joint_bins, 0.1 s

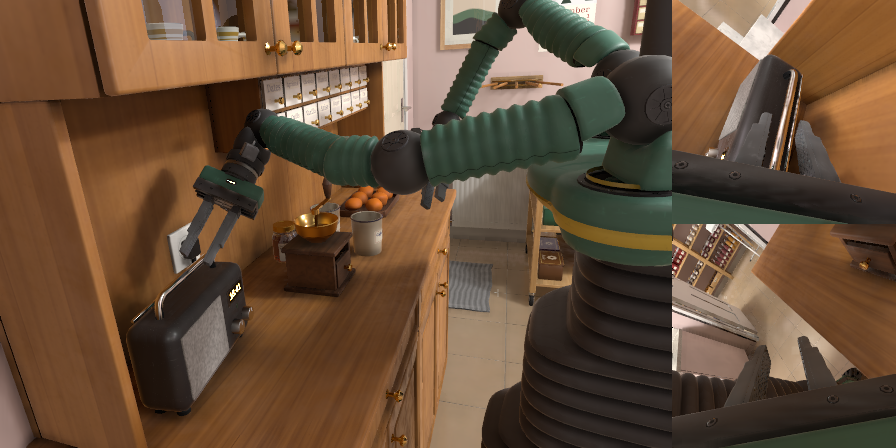R joints 40 53 25 111 -141 -56 72, 414 -107 1032, -9 85 -52, 79 -26 -56, 34. L joints 19 107 121 49 7 -107 126, 681 373 1061, 10 74 -67, 87 26 41, 30. Torso joints 777. Base. Camera 143 913 1353, 43 -84 -33, -90 -44 -6

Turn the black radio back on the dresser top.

128 128 128 128 128 128 128 79 128 128 128 126 128 131 128 58 128 128 128 128
